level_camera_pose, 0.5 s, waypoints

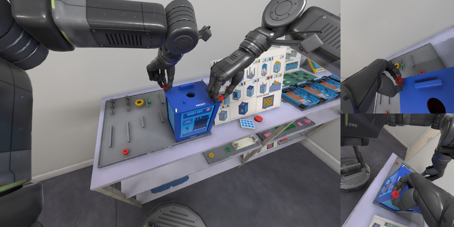R 161 247 305, 2 100 1, -97 2 -25, 17, tips 15 30 124, 24 62 125, 6 62 125, -10 40 65, -21 40 59. L -25 251 383, 2 100 0, 57 -1 -82, 18, tips 16 -30 124, 23 -64 125, 6 -63 125, -10 -40 65, -22 -39 58. Base. Head 12 38. Camera 471, -2 73 68, 100 3 0
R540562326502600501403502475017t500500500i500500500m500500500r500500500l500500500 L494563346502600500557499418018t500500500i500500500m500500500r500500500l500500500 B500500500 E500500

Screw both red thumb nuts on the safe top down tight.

R540562326502600501432501574001t503525490i498489496m500488494r500500494l501501496 L493563346502600500454501411001t502471488i498515495m499513495r500500495l501499496
